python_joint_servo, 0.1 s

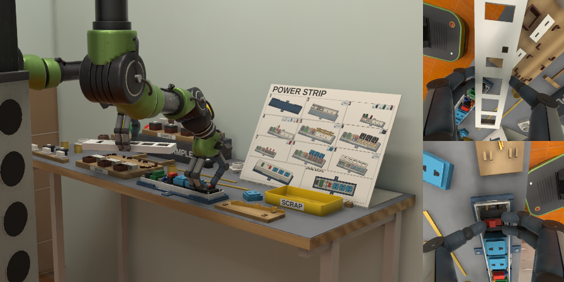R joints -1 -8 89 -20 -44 -149, 463 -243 29, 0 0 -100, -94 35 -1, 23, tips 0 -20 128, 12 21 131, -12 21 130. L joints -23 11 81 -24 -59 -141, 565 52 107, -1 0 -100, 99 16 -1, 51, tips 0 33 145, 12 -36 146, -12 -36 146. Torso joints 779. Base. Camera -957 -877 444, 90 40 -18, 40 -92 0
right.servo_j([-0.010, -0.148, 1.561, -0.343, -0.771, -2.605])
right.gripper.move(0.023)
right.move_thumb(0.000, -0.020, 0.128)
right.move_index(0.012, 0.021, 0.131)
right.move_middle(-0.012, 0.021, 0.130)
left.servo_j([-0.409, 0.192, 1.407, -0.416, -1.030, -2.457])
left.gripper.move(0.051)
left.move_thumb(0.000, 0.033, 0.145)
left.move_index(0.012, -0.036, 0.146)
left.move_middle(-0.012, -0.036, 0.146)
torso.move(0.779)
base.move(0.000, 0.000, 0.000)

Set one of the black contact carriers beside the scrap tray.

right.servo_j([-0.013, -0.153, 1.593, -0.336, -0.797, -2.615])
right.gripper.move(0.008)
right.move_thumb(0.000, -0.016, 0.127)
right.move_index(0.012, 0.016, 0.129)
right.move_middle(-0.012, 0.016, 0.129)
left.gripper.move(0.037)
left.move_thumb(0.000, 0.000, 0.133)
left.move_index(0.012, -0.005, 0.138)
left.move_middle(-0.012, -0.006, 0.137)
